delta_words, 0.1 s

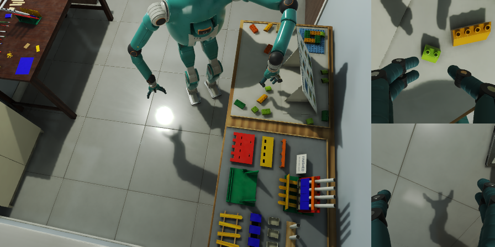R -442 1964 1151, -1 100 0, 95 1 31, 126, tips 0 -75 146, 12 74 147, -12 74 147. L 348 1453 890, 0 100 0, -89 0 -45, 43, tips 0 31 145, 12 -29 147, -12 -29 147. Base. Camera 2304, -9 91 41, 99 10 0

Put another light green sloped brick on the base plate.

R right 0i500500500m500500500 L right 4 down 11 open 1t500500500i500499500m500500500 B500500500
